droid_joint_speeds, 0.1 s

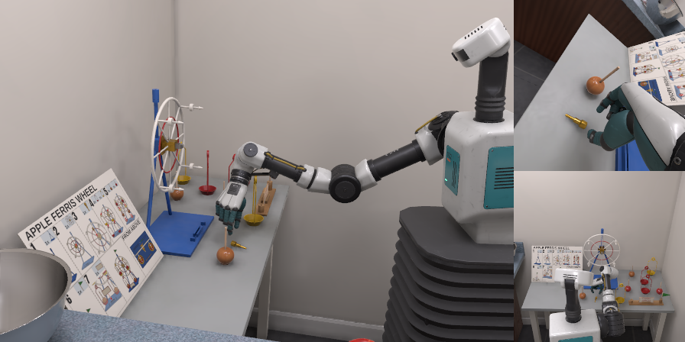R joints 57 9 59 42 -95 -67, 645 -213 64, 4 1 -100, 35 94 2, 21, tips 15 22 124, 15 72 125, 6 44 75, -10 40 66, -21 39 59. Torso joints 258. Base. Camera 604 1148 738, -2 -94 -34, -100 0 4

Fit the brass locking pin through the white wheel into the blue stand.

[0.00, 0.00, 0.00, 0.00, 0.00, 0.00, 0.79, 0.000, 0.000, 0.000, 0.000, 0.000, 0.000, 0.000, 0.000, 0.000, 0.000, 0.000, 0.000, 0.000, 0.000, 0.000, 0.000, 0.000, 0.000, 0.00]
